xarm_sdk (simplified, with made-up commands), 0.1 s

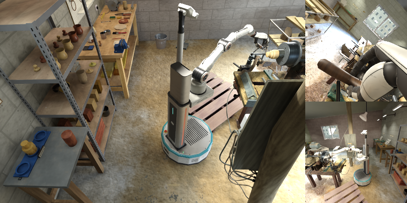R 970 23 272, 25 -24 -94, 84 -42 34, 26, tips 21 38 177, 30 86 178, 6 85 177, -18 81 173, -39 84 155. Base. Camera -969 -939 1387, 34 60 -72, 84 -53 -5
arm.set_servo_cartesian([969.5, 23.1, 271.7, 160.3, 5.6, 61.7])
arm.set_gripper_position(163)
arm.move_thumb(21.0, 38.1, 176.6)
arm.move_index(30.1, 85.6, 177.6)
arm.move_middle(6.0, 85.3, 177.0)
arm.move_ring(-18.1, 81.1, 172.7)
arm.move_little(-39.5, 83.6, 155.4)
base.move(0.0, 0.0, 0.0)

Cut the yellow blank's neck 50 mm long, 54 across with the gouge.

arm.set_servo_cartesian([968.5, 18.3, 272.0, 160.4, 5.8, 61.5])
arm.set_gripper_position(70)
arm.move_thumb(17.8, 65.1, 168.6)
arm.move_index(29.1, 69.9, 172.1)
arm.move_middle(6.3, 77.1, 173.5)
arm.move_ring(-17.6, 78.7, 171.6)
base.move(0.0, -0.1, 0.0)
